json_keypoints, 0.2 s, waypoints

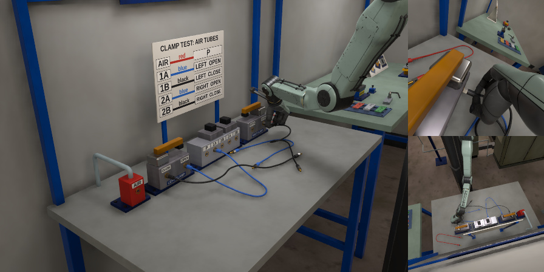R 347 -558 46, 21 -4 -98, -63 -77 -10, 0, tips 22 47 128, 25 65 130, 8 54 76, -13 51 67. Base. Camera 509 1103 689, 9 -92 -38, -100 -8 -2
{"arm": {"points": [322.5, -552.8, 163.1, 353.6, -549.8, 46.8, 341.0, -565.2, 44.8], "thumb": [22.4, 46.6, 128.2], "index": [24.8, 65.1, 130.3], "middle": [8.4, 54.0, 75.6], "ring": [-13.3, 51.3, 67.3]}, "base": [0.0, 0.0, 0.000]}

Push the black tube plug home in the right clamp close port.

{"arm": {"points": [320.0, -550.9, 164.0, 350.8, -547.7, 47.6, 338.1, -563.1, 45.6], "thumb": [25.6, 67.4, 115.6], "index": [29.7, 44.6, 117.7], "middle": [8.4, 54.5, 76.0], "ring": [-13.3, 51.3, 67.1]}, "base": [-0.2, 0.0, 0.000]}
